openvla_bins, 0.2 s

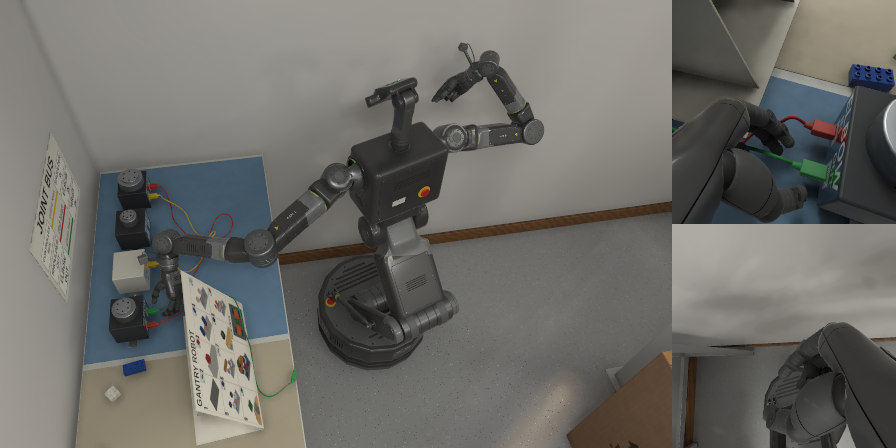R 366 -457 2045, -73 67 14, -5 -26 96, 18, tips 15 24 124, 15 70 126, 6 43 74, -10 40 66, -21 39 60. L -565 266 1803, -53 71 47, -70 -67 23, 39, tips 15 -19 124, 24 -74 125, 6 -73 126, -10 -40 66, -22 -39 59. Base. Camera 1652, 3 -61 -79

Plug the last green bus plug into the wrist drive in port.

128 128 128 128 128 128 47 128 128 128 128 128 128 128 128 128 128 128 128 128 128 128 132 113 116 128 128 128 102 128 128 128 128 129 128 128 128 128 128 128 128 128 128 128 128 128 128
